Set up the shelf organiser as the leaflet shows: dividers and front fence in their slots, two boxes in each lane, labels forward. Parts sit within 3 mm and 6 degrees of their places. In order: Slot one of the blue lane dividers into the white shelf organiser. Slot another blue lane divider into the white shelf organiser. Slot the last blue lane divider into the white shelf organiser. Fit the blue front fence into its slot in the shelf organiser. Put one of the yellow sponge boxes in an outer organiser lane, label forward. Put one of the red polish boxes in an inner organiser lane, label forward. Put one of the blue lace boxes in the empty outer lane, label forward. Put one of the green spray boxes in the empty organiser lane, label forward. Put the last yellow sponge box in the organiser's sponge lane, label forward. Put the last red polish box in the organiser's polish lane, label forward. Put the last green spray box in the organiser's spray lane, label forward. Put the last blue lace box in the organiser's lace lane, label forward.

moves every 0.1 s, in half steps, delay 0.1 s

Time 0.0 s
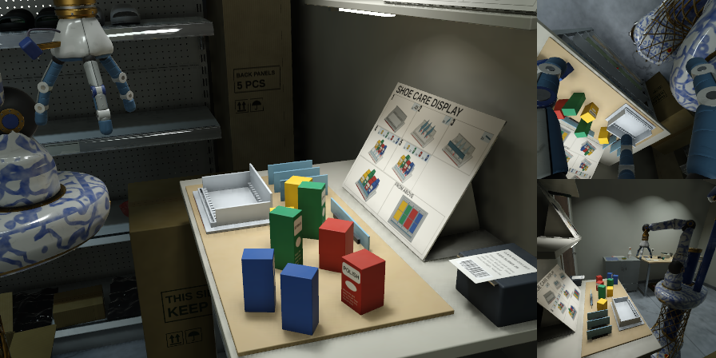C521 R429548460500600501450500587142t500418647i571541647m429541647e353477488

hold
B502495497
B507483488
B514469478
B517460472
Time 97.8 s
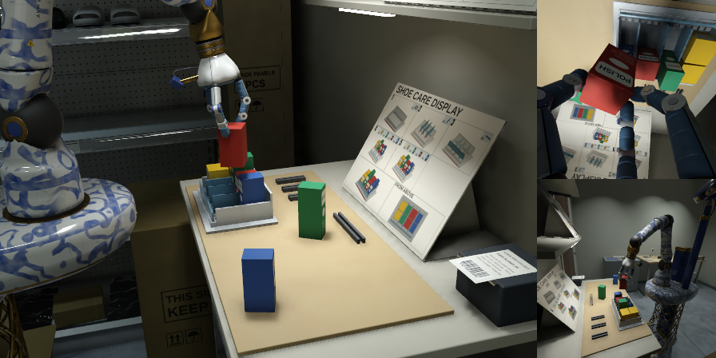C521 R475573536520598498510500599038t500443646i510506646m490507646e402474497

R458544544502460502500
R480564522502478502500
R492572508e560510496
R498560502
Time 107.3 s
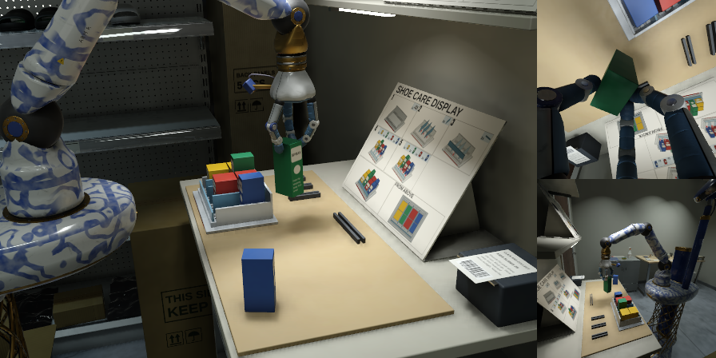C521 R508578521500600500577500564027t500458647i509506646m491506646e439489491

R436432542500586500500
R436456542500586502500
R438478542500586502500
R436492540500586500500
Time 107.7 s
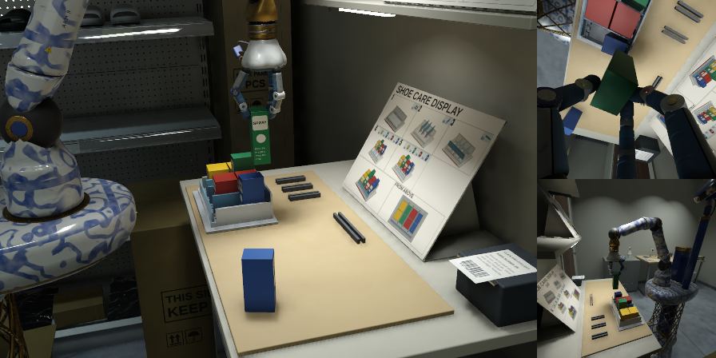C521 R495565530501600500600499507027t500457647i509506646m491506646e424481497

R436498540500586500500
R436498540500586500500
R438498542500586502500
R438500542502586502500
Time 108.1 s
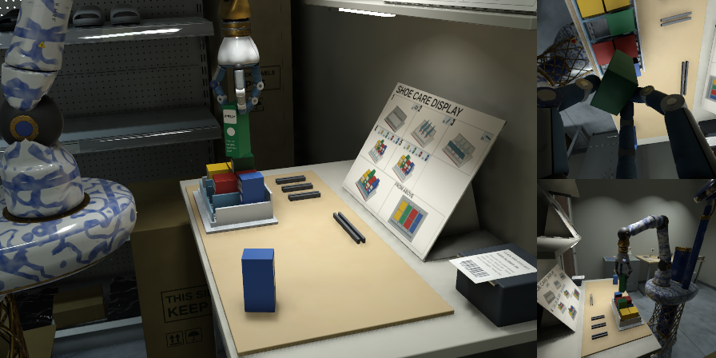C521 R479565540501600499580499440027t500457647i509506646m491506646e413476501

R438502540500584500500
R442508538500578500500
R454530530500562500500
R470552520500544500500
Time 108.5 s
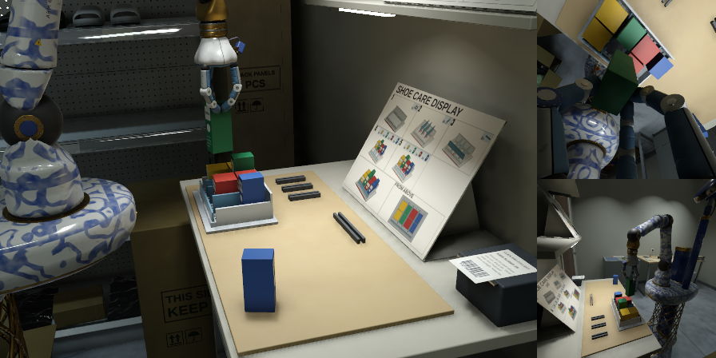C521 R468566547500600498541498409027t500457647i509506646m491506646e408475502

R484568510500524502500
R494570504
R500558500e528510504
R500536500
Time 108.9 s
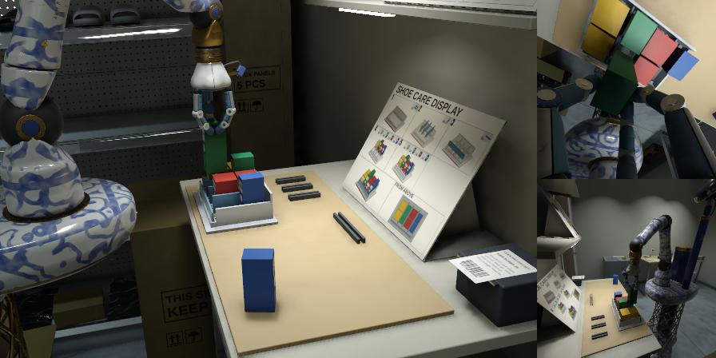C521 R465582549499600498526498404027t500457647i509506646m491506646e413477505

R500516500
hold
hold
hold
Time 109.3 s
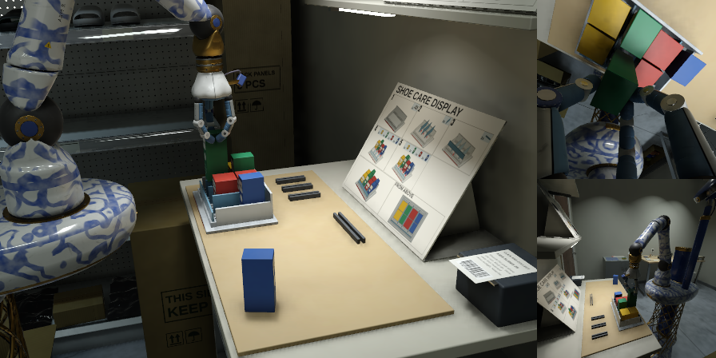C521 R465584549499600498526498404027t500457647i509506646m491506646e414478505

R506500498504504498500
R512502496506506496500
R508504496
R502508500
